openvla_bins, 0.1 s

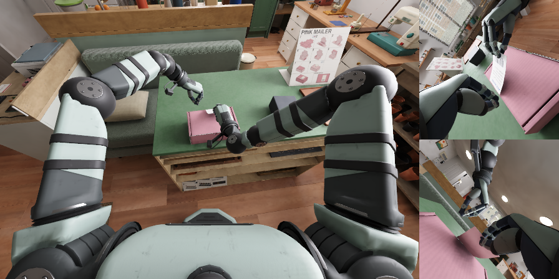R 29 -114 605, -18 -21 96, -18 -95 -24, 0, tips 13 36 104, 19 45 105, 5 44 102, -9 34 55. L -61 -173 648, 0 54 84, -99 11 -7, 0, tips 12 -35 104, 18 -42 106, 3 -41 105, -10 -42 102. Base. Head 0 57. Camera 1441, 0 -54 -84

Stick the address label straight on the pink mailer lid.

128 129 128 128 128 128 0 128 128 128 128 128 128 128 128 128 128 128 128 128 128 128 128 128 128 0 128 128 128 128 128 128 128 128 128 128 128 128 128 128 128 128 128
